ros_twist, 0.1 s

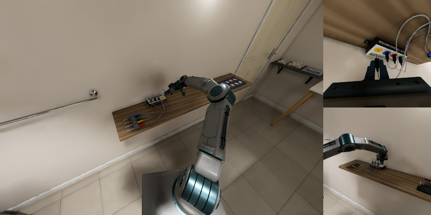R 777 -5 100, 40 56 -72, -84 53 -4, 11. Base. Camera 5 139 686, 71 -9 -70, -13 -99 0

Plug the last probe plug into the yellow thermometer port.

twist: {linear: {x: 0.020, y: 0.046, z: -0.066}, angular: {x: 0.12, y: -0.05, z: -0.07}}
gripper: {position: 0.000}
cmd_vel: {linear: {x: 0.000, y: 0.000}, angular: {z: 0.00}}
